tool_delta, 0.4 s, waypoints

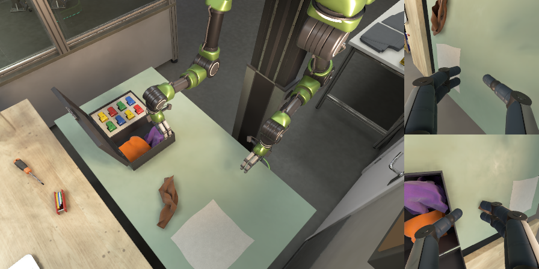R -148 1049 697, 27 92 -29, 62 -40 -68, 32, tips 0 -26 146, 12 24 147, -12 23 146. L 242 1107 556, -49 74 -45, 55 67 50, 40, tips 0 29 145, 12 -28 147, -12 -28 147. Base. Camera 2084, 2 83 55, 100 -3 0

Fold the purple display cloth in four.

R490353499547500499507t500497500i500503500m500505500 L500500500500500500499t500500500i500500500m500500500 B500500500
